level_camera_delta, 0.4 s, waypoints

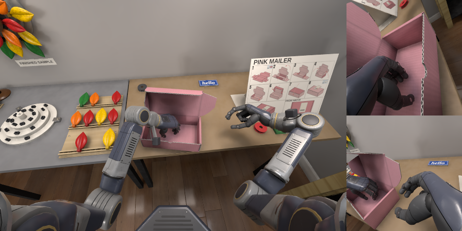R 239 496 354, -80 58 -11, -21 -11 97, 31, tips 16 24 124, 24 70 126, 6 69 126, -10 40 67, -21 39 60. L -16 613 367, -1 100 8, -91 3 -41, 37, tips 15 -19 125, 21 -71 126, 4 -70 126, -13 -70 122, -28 -72 109. Base. Head 0 52. Camera 1432, 0 79 61, 100 0 0

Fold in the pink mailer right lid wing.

R499500496500500499499t500501501i500501500m500500500r500500500l500500500 L493521493498500502501t499502501i500501500m500500500l500500500 B500500500 E504499
